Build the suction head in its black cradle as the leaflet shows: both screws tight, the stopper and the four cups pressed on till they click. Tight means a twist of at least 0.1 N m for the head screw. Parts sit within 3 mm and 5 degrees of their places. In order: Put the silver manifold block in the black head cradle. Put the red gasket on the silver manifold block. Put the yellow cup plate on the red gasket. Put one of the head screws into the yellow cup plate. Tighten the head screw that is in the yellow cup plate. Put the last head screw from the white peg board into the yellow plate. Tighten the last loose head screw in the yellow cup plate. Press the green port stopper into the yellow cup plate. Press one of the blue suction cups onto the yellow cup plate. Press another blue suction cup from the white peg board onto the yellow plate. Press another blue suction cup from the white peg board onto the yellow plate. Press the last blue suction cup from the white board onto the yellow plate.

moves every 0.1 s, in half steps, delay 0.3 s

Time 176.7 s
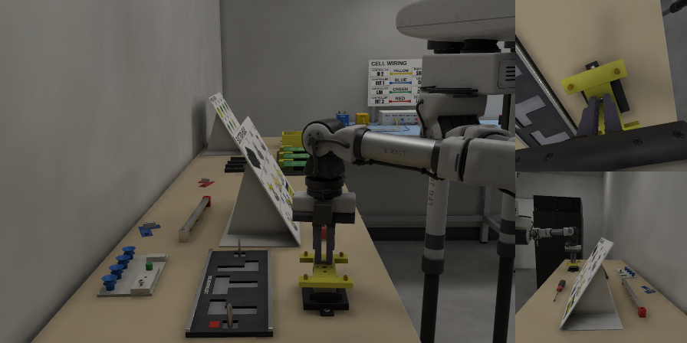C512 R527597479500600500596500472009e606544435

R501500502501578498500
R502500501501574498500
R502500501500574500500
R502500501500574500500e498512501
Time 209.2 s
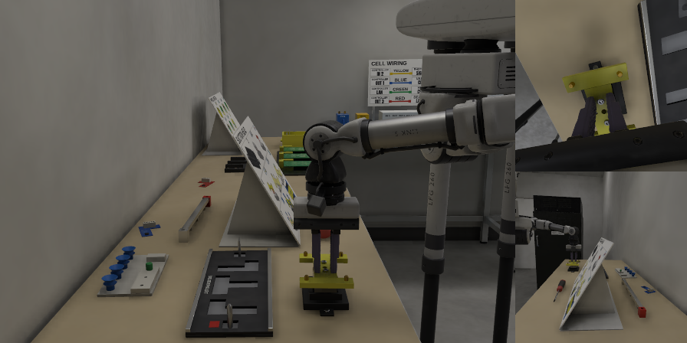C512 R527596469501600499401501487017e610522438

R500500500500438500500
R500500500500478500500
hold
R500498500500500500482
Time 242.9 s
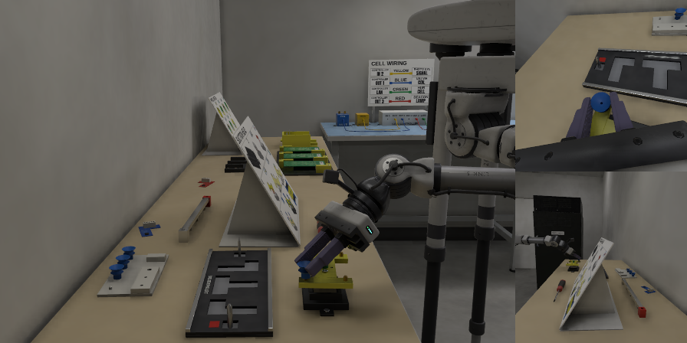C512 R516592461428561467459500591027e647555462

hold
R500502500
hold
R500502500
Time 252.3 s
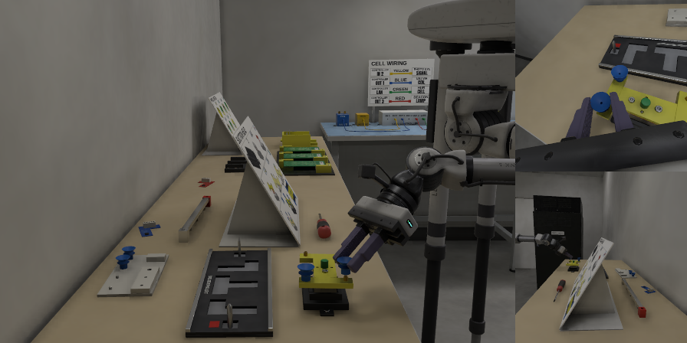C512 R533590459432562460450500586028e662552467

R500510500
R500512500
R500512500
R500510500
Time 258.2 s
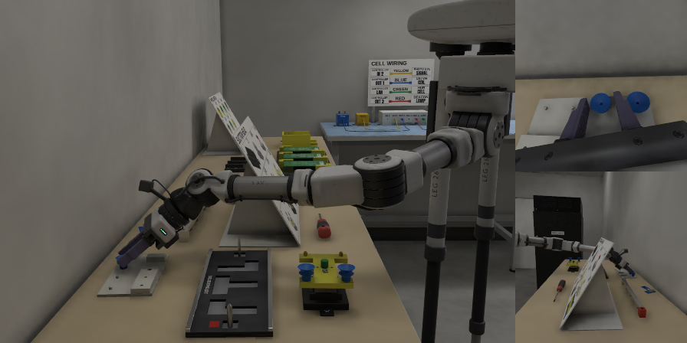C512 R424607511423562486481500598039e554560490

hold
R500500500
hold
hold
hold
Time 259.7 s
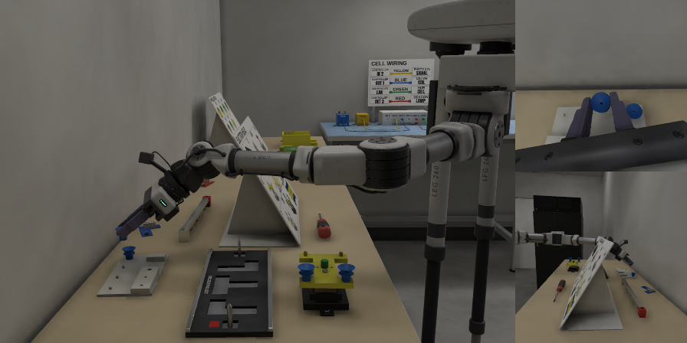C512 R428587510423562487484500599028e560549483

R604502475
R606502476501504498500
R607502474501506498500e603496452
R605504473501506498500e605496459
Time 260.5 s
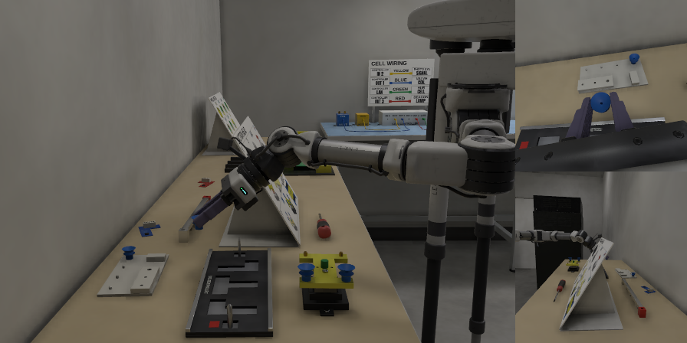C512 R469582500422562493491500600028e595548462

R604502475
R603504474500504500500e621492505
R600506478500506500500
R584510482500506500500
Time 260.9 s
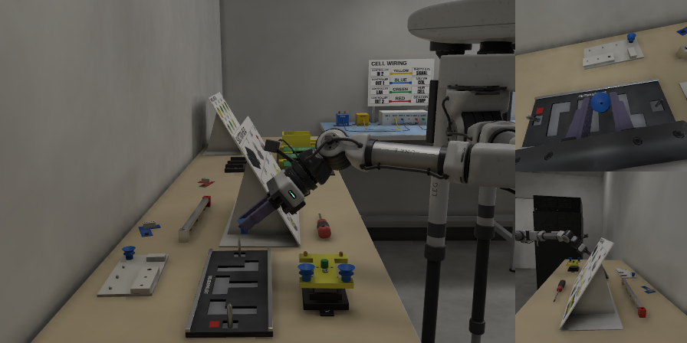C512 R492583495422562496495500600028e619548458

R564520485501504498500
R538530490501504498500
R518532495
R505522497
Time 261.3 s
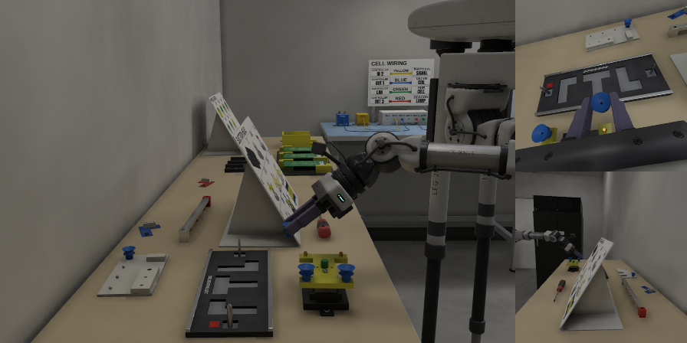C512 R514584490421562499499500600028e648547462

hold
hold
hold
R502502501
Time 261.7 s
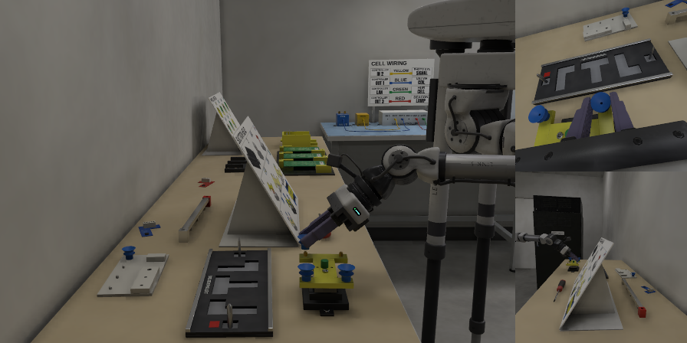C512 R518590489422562500500500600028e651550463

R502506501
R502510501
R500512500
R500510500
R500512500
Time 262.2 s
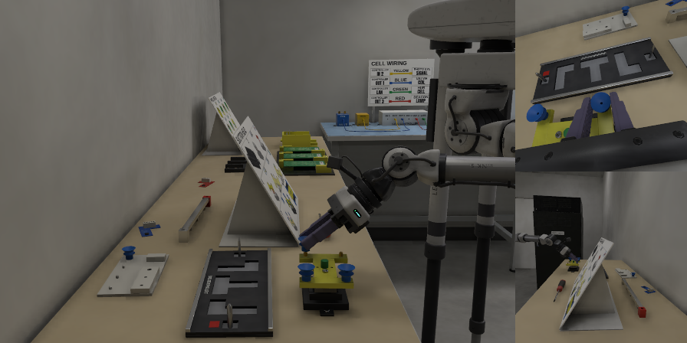C512 R518591489422562500500500600028e651551463

R500512500
R500512500
R500512500
R500500500
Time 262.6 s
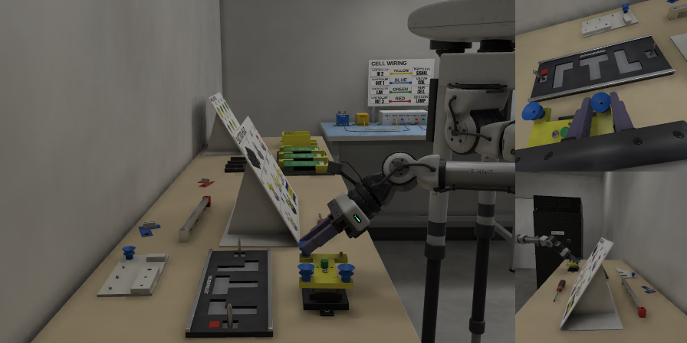C512 R518593489422562500500500600028e651553463

hold
hold
hold
hold
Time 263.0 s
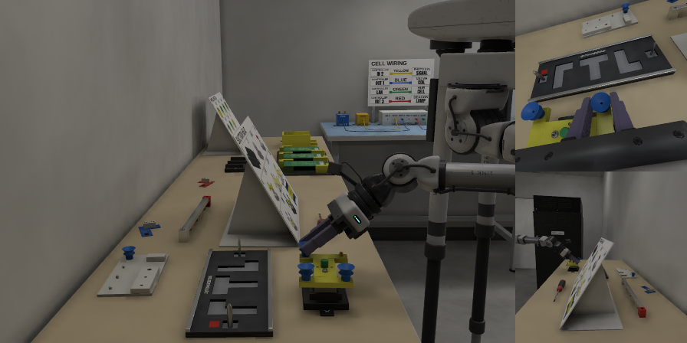C512 R518593489422562500500500600028e651553463

hold
R500500500500500500514
hold
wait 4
R500496500
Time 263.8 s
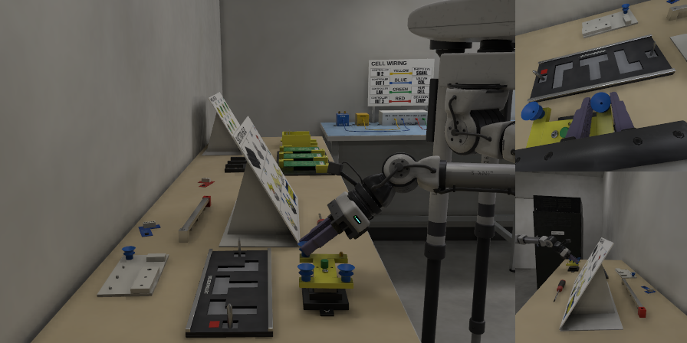C512 R518593489421562500500500600041e651553463

R500472500
R500448500
R491450504
R476466510500502500500
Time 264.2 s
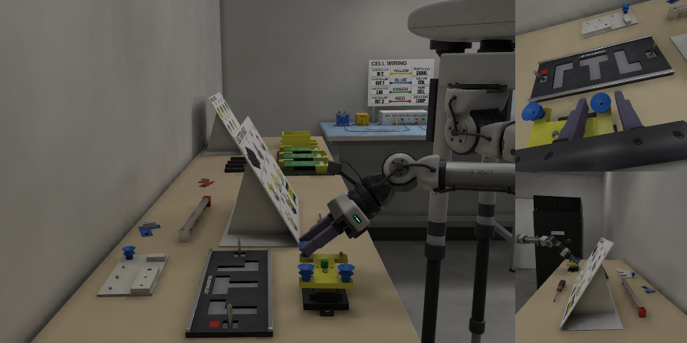C512 R518592489422562500500500600042e651553463

R449482519e440486483
R426494527500504500500
R410498533
R405498536500502500500
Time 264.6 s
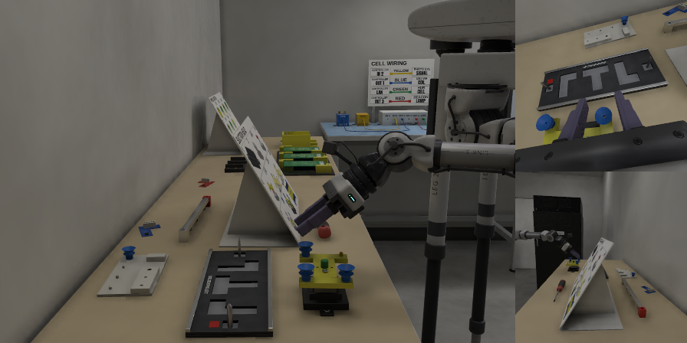C512 R515583490422562501501500600042e648547462

R402498537500504500500
R402500537500504500500e389496504
R402500537
R402498537500502500500
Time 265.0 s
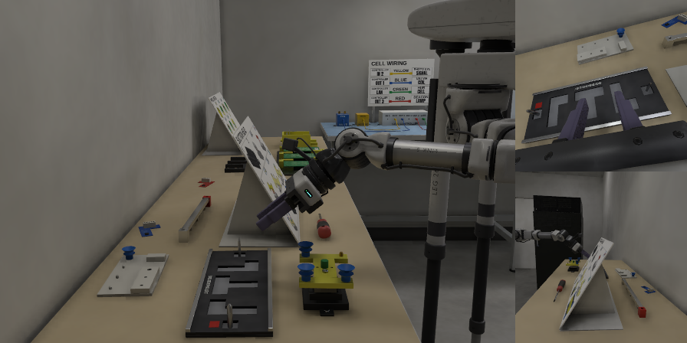C512 R492582499422563503504500600042e620547458

R402498537500504500500
R402500537500504500500
R402500537499504502500e407494535
R403500535e410494541
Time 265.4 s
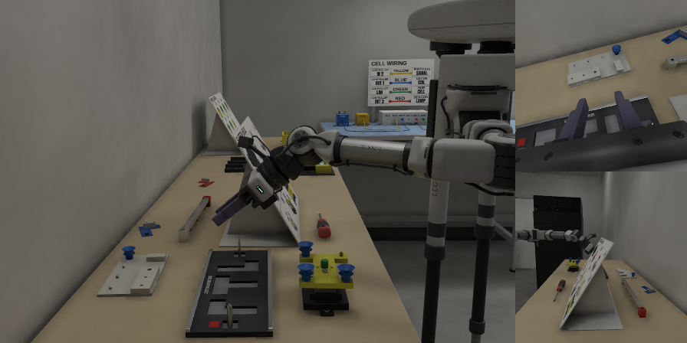C512 R473582506423563505506500600042e602546460

R403500535500502500500
R401502537500504500500
R401500535
R405504534500504500500
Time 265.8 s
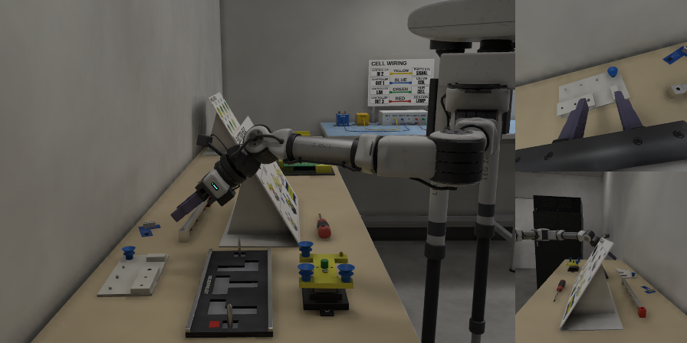C512 R452582514423563507508500600042e581545468

R417518531
R431538524499502502500
R461558512499504502500
R487568503
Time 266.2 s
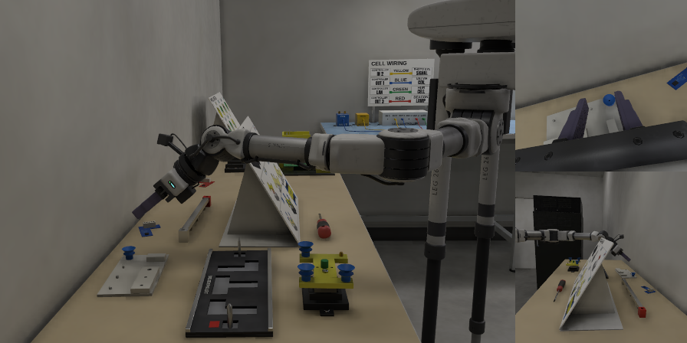C512 R431583522423564509512500599042e562546481

R499560498
R501544498
R502522499
hold
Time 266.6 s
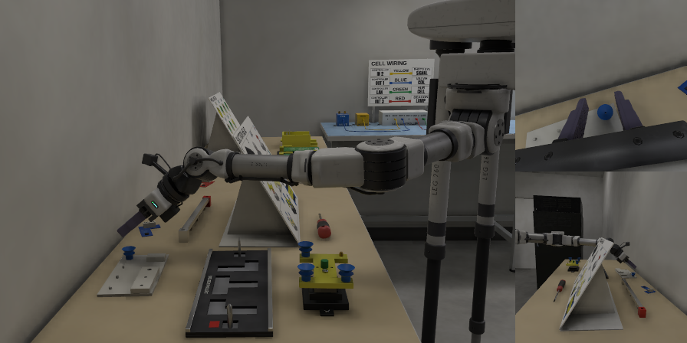C512 R424597525423563511514500599042e555554489

R501500498
hold
R500502500500502500497
R500514500
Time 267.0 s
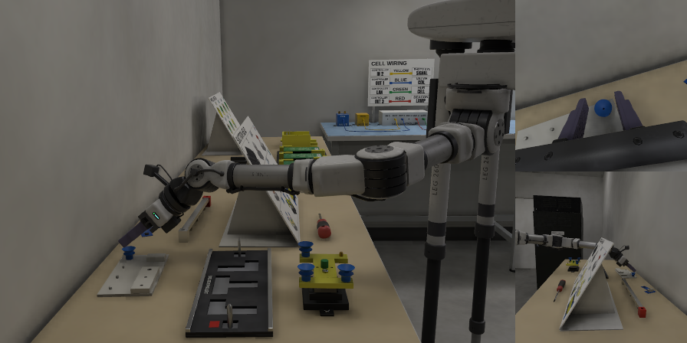C512 R424600524423563511513500599042e555555489

R500528500500500500507
R500534500
R500530500
R500516500
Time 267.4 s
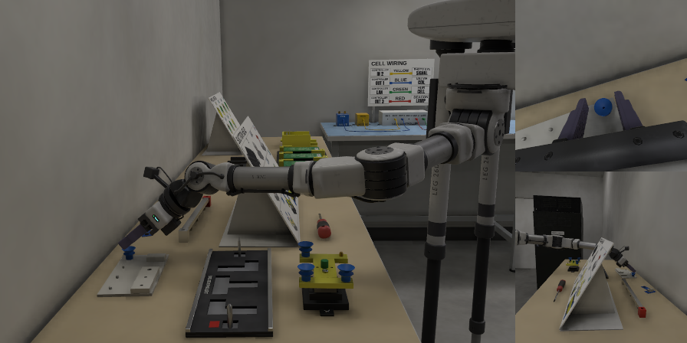C512 R424603524423563511514500599042e555557490

R500504500
hold
R500500500500500500461
hold
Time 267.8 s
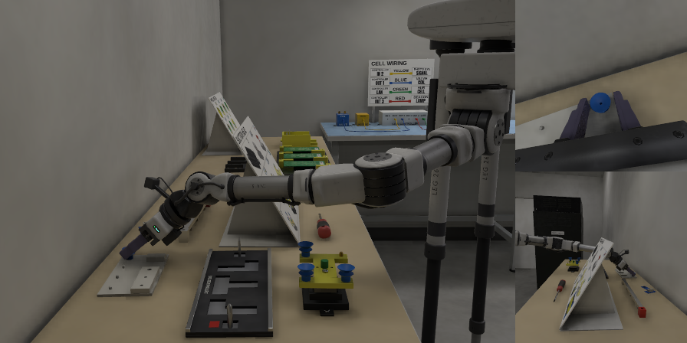C512 R424607524423563511514500599039e555559490

hold
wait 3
R500498500
R500482500
R501458498
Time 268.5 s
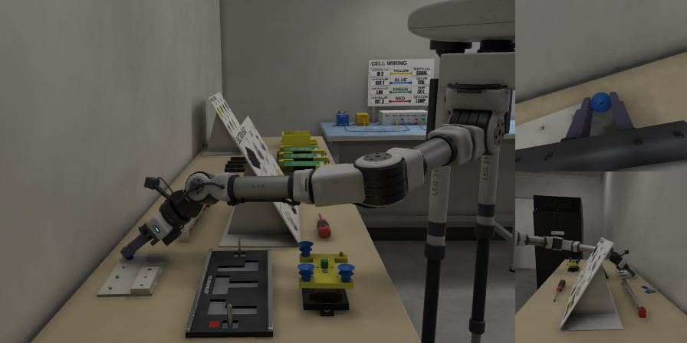C512 R424607524423563511514500599028e555559490

R501434498
R504420499
R524418494500502500500e515448475
R548428484501504498500e541456455
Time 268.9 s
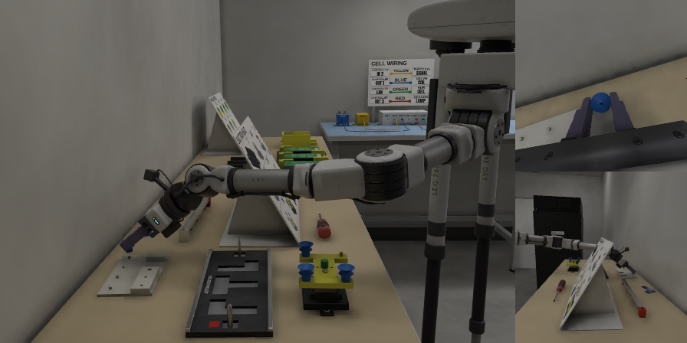C512 R424598524423563511514500599028e555555489

R573454475
R592482469500504500500
R598498467
R601502466501504498500
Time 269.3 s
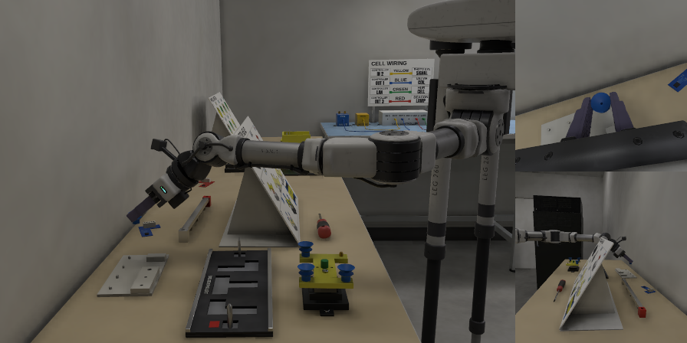C512 R434583521424563512515500599028e563547480

R601502466
R601502466500504500500
R600502468e599498459
R600502468e601492464
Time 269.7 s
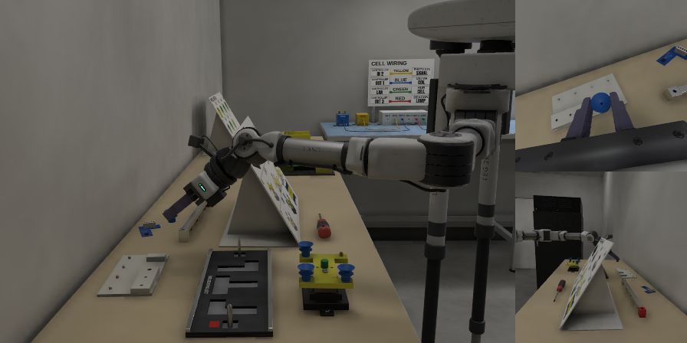C512 R455583514424563514518500598028e582547467

R601502466501504498500e601494472
R601504466
R600502468
R602502468501504498500
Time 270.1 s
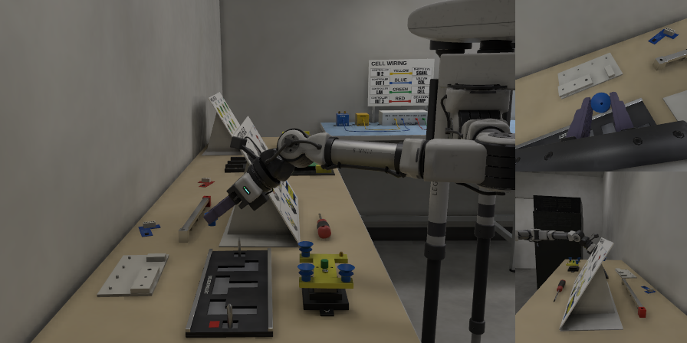C512 R475583508424563515519500598028e599546461

R603502466
R601502466500504500500
R600502468
R600502468
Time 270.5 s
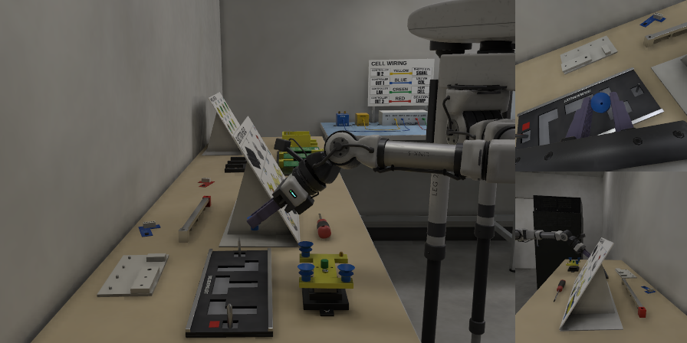C512 R499583500425564516522500598028e629546458

R598502467501504498500
R594504468
R578510474502504501500e591510540
R560520479e567518535
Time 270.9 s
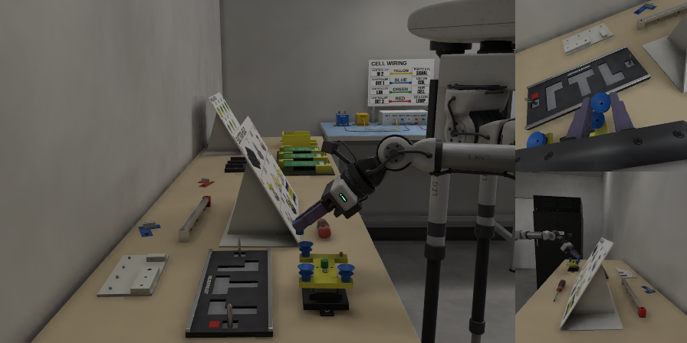C512 R521583493425564518523500597028e654547464

R535528487
R516532494
R504520499
hold
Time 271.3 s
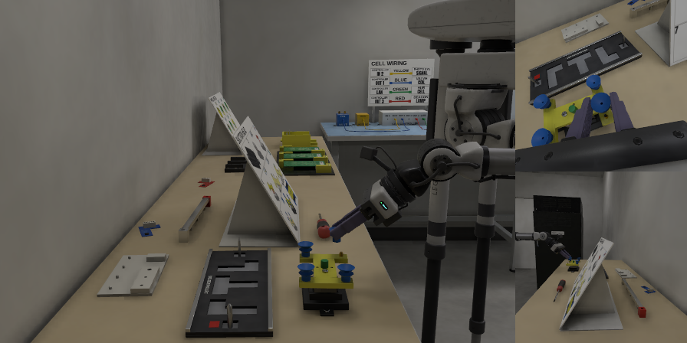C512 R534587488425563520525500597028e669550471

R500500500
hold
hold
R501504498
R502508499
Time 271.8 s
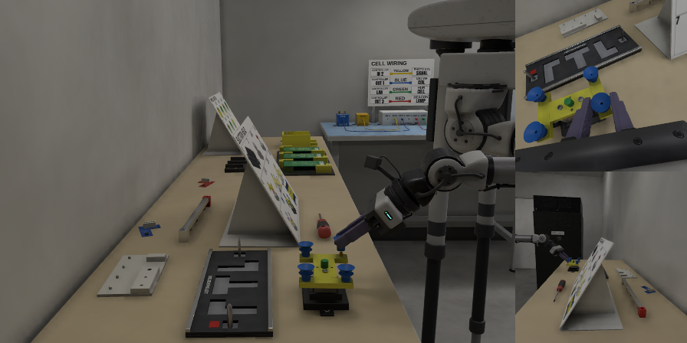C512 R535590488425563520525500597028e670552471

R502510499
R500512500
R500512500
R500510500
R500510500
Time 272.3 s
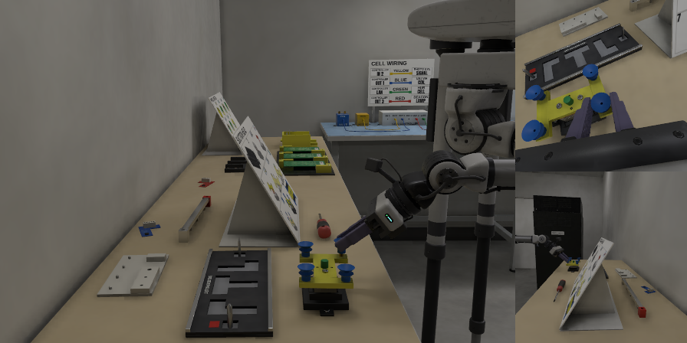C512 R535591488425563520525500597028e670553472

R500512500
hold
R500500500
hold
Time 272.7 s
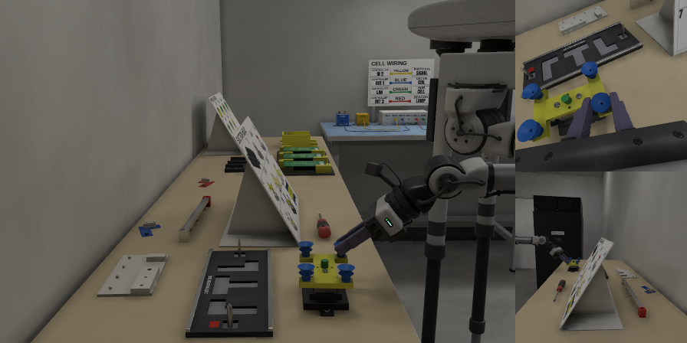C512 R535593488424563519525500597028e670554472

hold
R500502500
hold
hold
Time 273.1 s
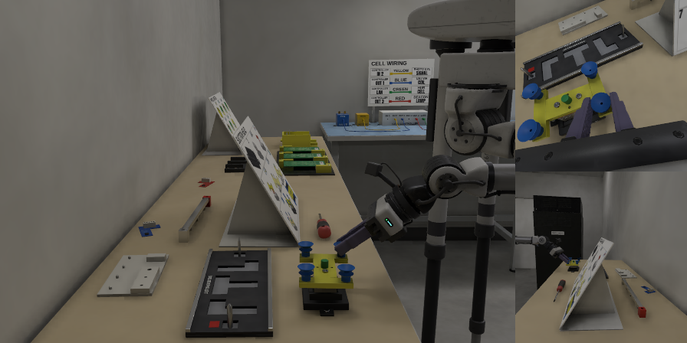C512 R535593488425563519525500597028e670553472

R498500499502496499500
R498500501502494499500
R498500501
R499500502500498500500
R500500500
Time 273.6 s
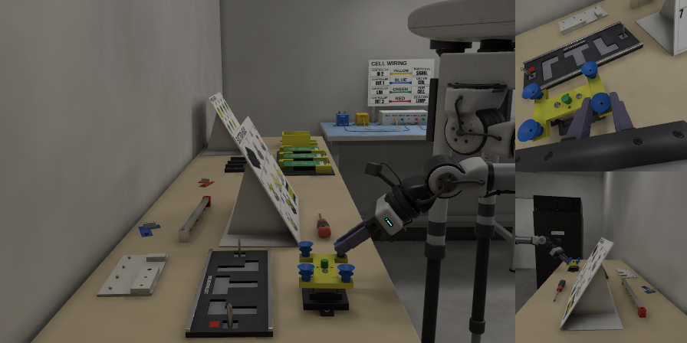C512 R535592488425563518524500597028e670553472

R500500500
R500500500502500501515
R500500500502500501514
hold
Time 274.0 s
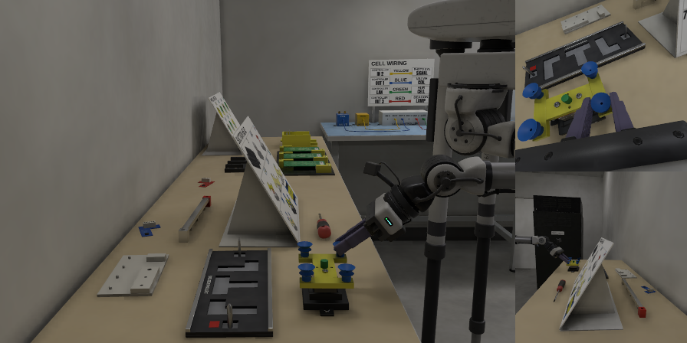C512 R535593488424563517522500597028e670553472

hold
hold
hold
R500498500
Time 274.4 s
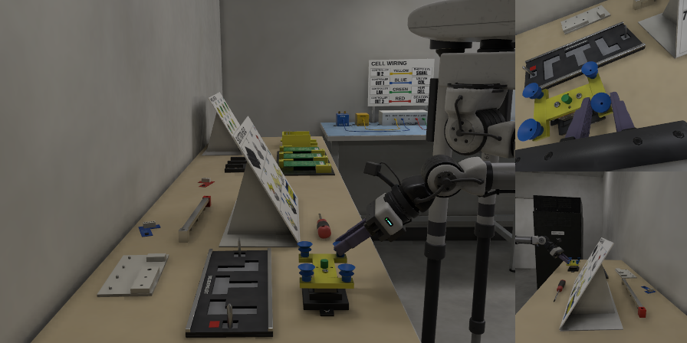C512 R535593488424563518522500597042e670553472

R500482500
R500464500
R500442500
R500428500501500498540
R500424500499500498540
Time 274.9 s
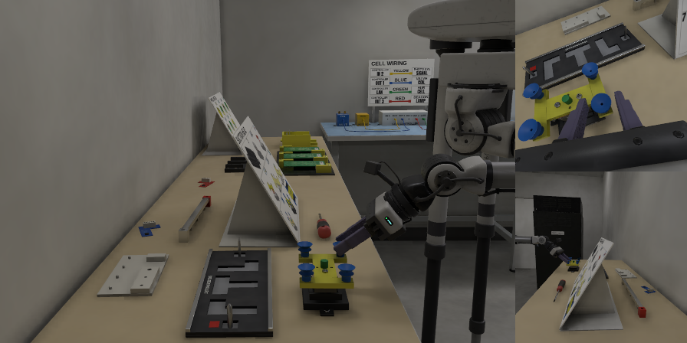C512 R535591488424563518522499597042e670552472

R499430502500500500540
R499444502499500502540
R498462499500500500540
R498480499500500500540
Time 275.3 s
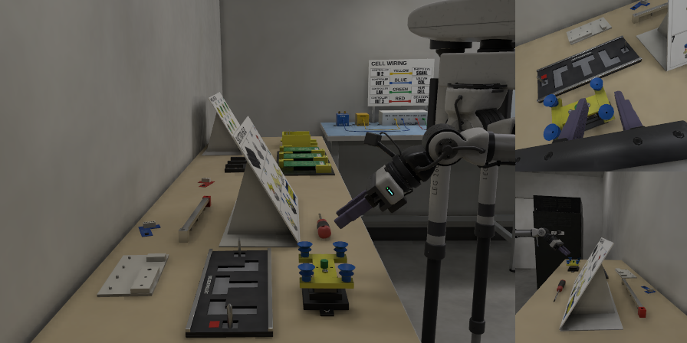C512 R535575488425564517522500598042e669543471

R500494500500500500540
R502500501500500500528
R500500500
hold
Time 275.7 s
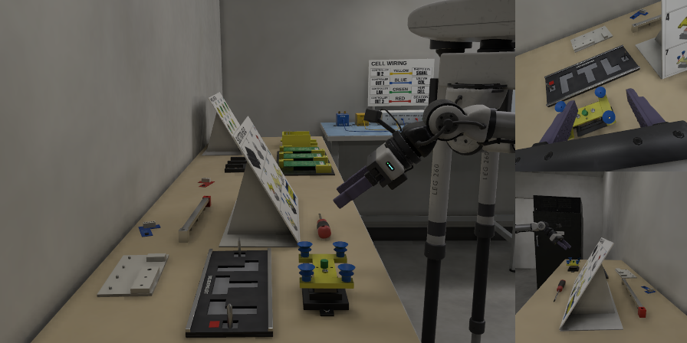C512 R535568488425563517522500598082e669540471

hold
hold
hold
hold
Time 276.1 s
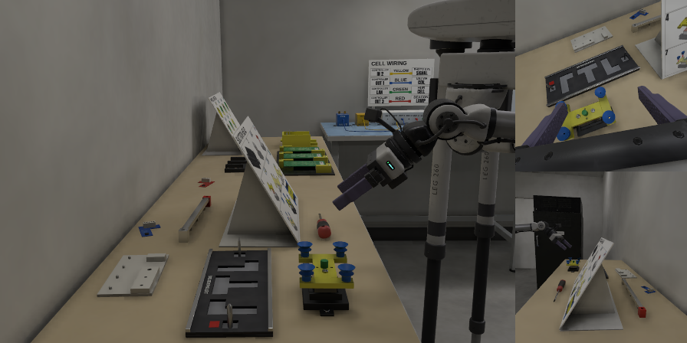C512 R535568488425563517522500598110e669540471

hold
hold
hold
hold
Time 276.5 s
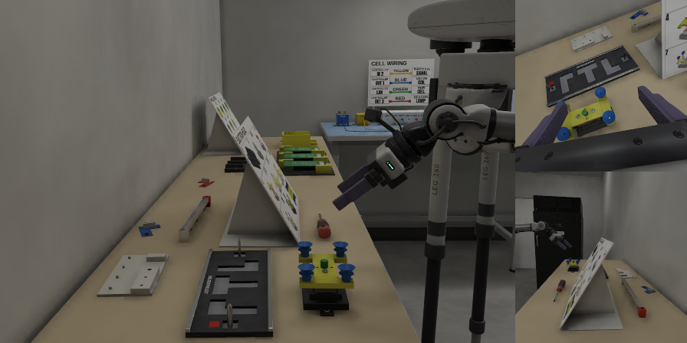C512 R535568488425563517522500598110e669540471

hold
hold
hold
hold
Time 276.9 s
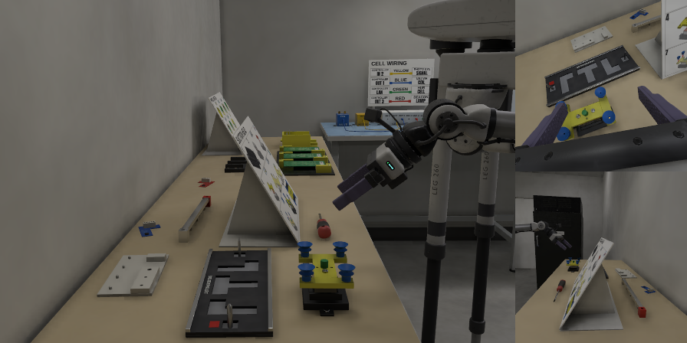C512 R535568488425563517522500598110e669540471

done
